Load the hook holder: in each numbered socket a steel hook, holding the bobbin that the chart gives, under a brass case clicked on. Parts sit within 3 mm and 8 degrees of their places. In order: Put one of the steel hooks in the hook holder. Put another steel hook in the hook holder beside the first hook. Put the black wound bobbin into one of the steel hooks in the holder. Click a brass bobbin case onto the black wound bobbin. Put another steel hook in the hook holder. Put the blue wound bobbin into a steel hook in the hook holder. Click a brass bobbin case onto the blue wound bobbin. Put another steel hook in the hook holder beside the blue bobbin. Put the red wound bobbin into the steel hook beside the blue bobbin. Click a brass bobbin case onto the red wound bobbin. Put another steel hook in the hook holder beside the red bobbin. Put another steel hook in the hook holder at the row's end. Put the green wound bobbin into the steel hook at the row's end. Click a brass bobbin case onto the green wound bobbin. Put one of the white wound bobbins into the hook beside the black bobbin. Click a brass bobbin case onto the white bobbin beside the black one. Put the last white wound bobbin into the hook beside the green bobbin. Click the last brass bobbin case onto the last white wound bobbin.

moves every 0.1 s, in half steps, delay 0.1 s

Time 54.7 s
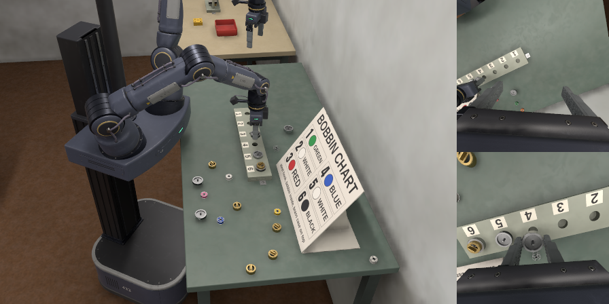C540 R527771598500600500506500600039e476669558 L528704670500600500541500591110e453625659

R497532500
R499522499
R499518499
R497518500
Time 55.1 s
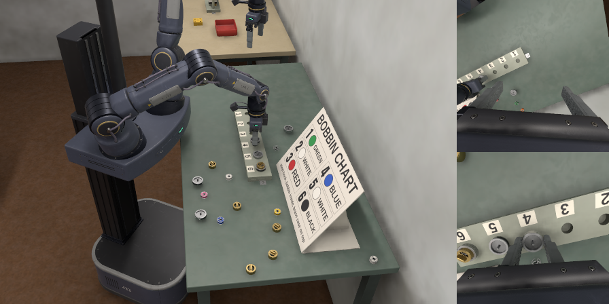C540 R527778598500600500506500600039e478673559 L528705670500600500541500591110e453625659

R497516500
hold
R499502499
hold
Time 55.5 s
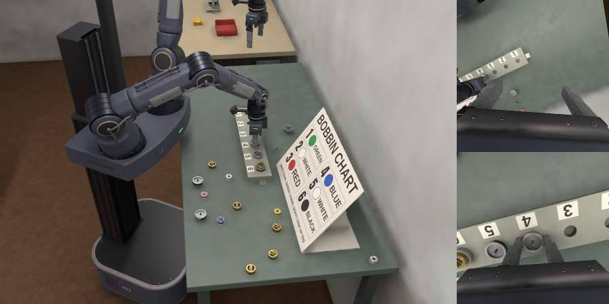C540 R527781598500600500506500600039e478674559 L528704670500600500541500591110e453625659

hold
R497500500500500500512
hold
hold
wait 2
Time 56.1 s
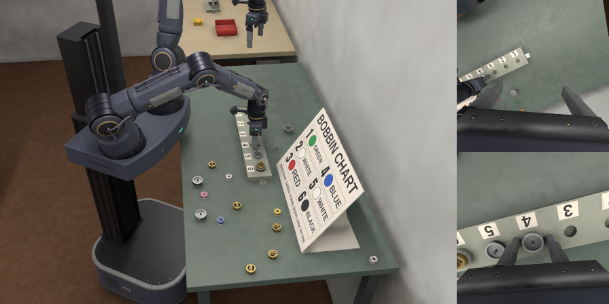C540 R527781598500600500506500600051e478675559 L528705670500600500541500591110e453625659

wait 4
R497498497
hold
R497498497
hold
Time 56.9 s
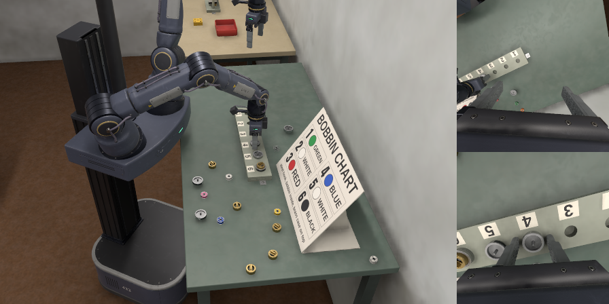C540 R527781597500600500506500600051e478674559 L528705670500600500541500591110e453625659

hold
R499476499500504500500
R496454493500506500500
R488446471500508500500
R477456441500508500490
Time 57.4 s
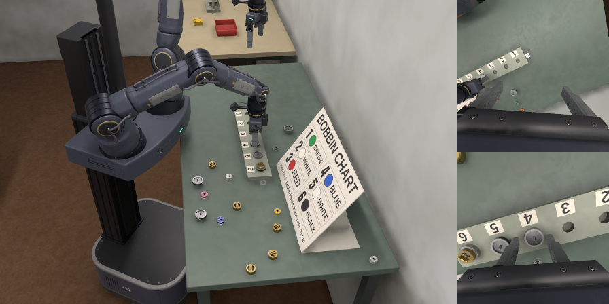C540 R526774595500600500510500600051e476669557 L528705670500600500541500591110e453625659

R468472413500510500500
R464488396500510500500
R461498393500510500500
R461500393500508500500
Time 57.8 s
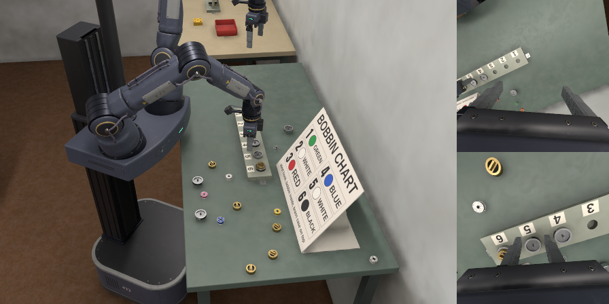C540 R520771576500600500516500599041e472658544 L528704670500600500541500591110e453625659

R460502391500508500500
R461502393500510500500e480478429
R461502390500510500500
R461502393500510500500
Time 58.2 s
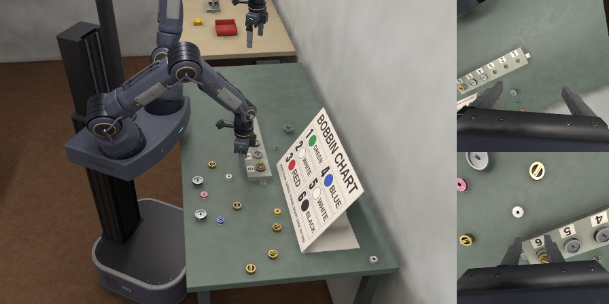C540 R511771551501600500524500597041e467653530 L528705670500600500541500591110e453625659

R461502390499510501500
R460502391499510501500
R461502393500508500500
R461502393500510500500
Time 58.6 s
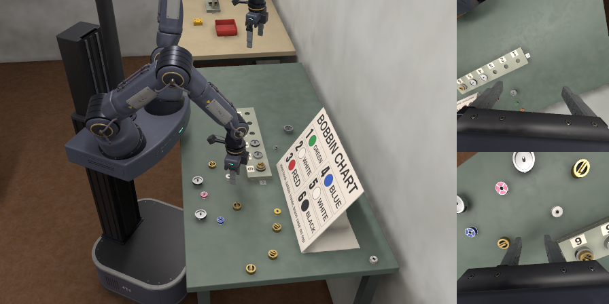C540 R505772532500600500529500596041e461649517 L528705670500600500541500591110e453625659

R462502392500510500500
R461502393500510500500
R462504400500510500500
R470502415500510500500
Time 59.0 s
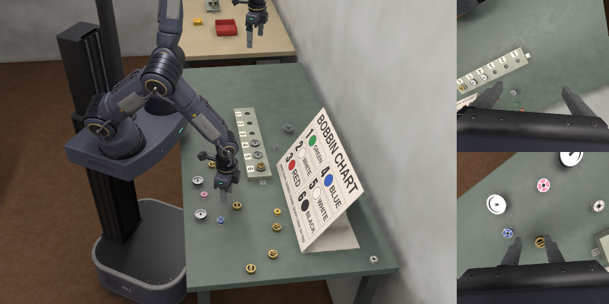C540 R497773511500600500536500593041e454649505 L528704670500600500541500591110e453625659

R478500436500508500500
R484500458500506500500
R490500477
hold
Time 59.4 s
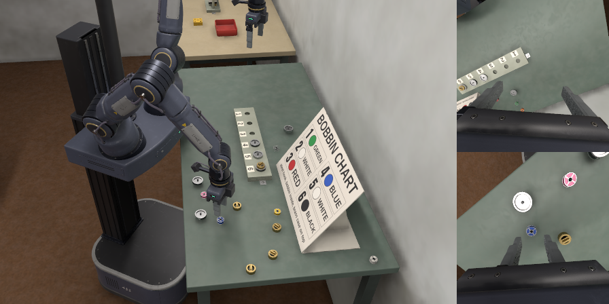C540 R494773500500600501540499592041e450649499 L528704670500600500541500591110e453625659

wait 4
R499500501
hold
hold
hold
R499522501
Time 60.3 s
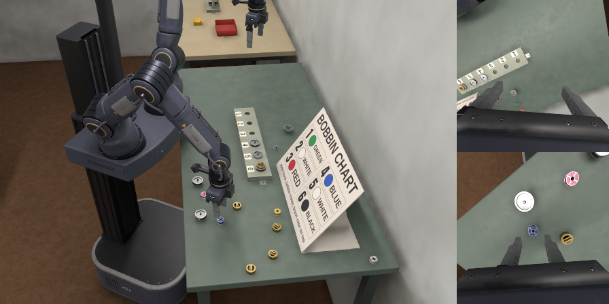C540 R494773501500600500540500592041e451649500 L528704670500600500541500591110e453625659

R499546501
R497556500
R497544500
R497530500
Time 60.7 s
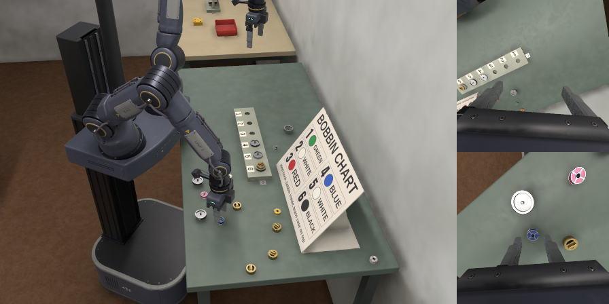C540 R494782501500600500540500592041e456655499 L528704670500600500541500591110e453625659

R497518500
hold
hold
hold
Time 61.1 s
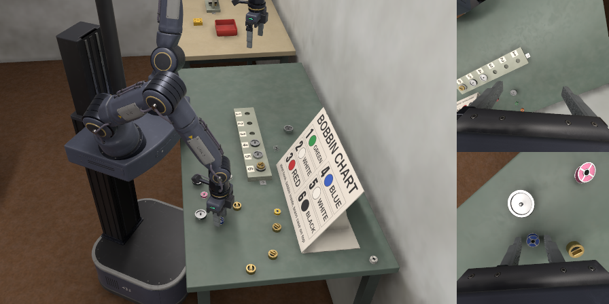C540 R494785501500600500540500592041e458657499 L528704670500600500541500591110e453625659

R499498499500500500460
hold
hold
R499500501
hold
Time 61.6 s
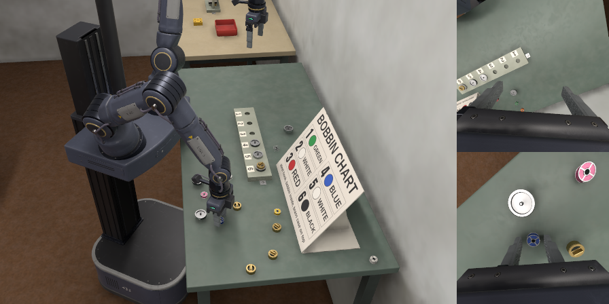C540 R494785501500600500540500592026e458657499 L528704670500600500541500591110e453625659

hold
hold
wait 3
R497476500500498500500
R500452503500496500500
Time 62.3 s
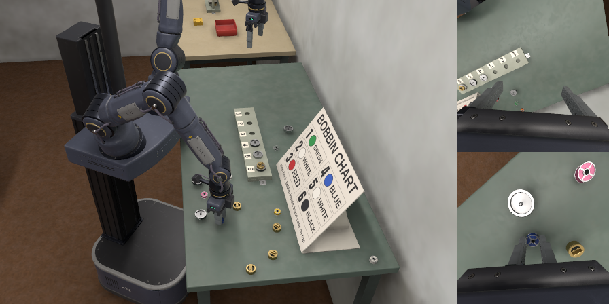C540 R494784501500600500540500592024e457656499 L528705670500600500541500591110e453625659

R506432519500492500500
R512430543500490500500e473458521
R523446574500490500500e495470537
R530470594500492500500e520486549
